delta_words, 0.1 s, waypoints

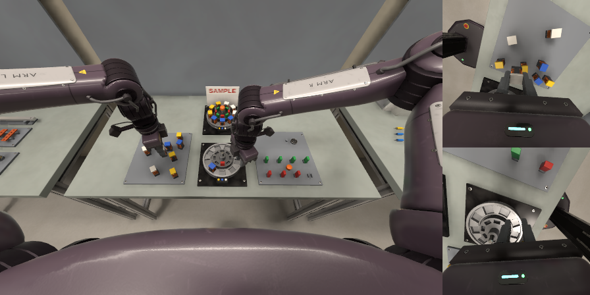R 78 523 294, 1 100 0, 41 -1 -91, 23. L -226 473 315, -1 100 1, -32 -1 95, 25. Base. Head 0 55. Camera 610, 0 83 56, 100 0 0

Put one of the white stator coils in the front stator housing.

R right 40 near 6 ccw 14 L right 79 up 1 away 2 cw 3 close 25 B500500500 E505500
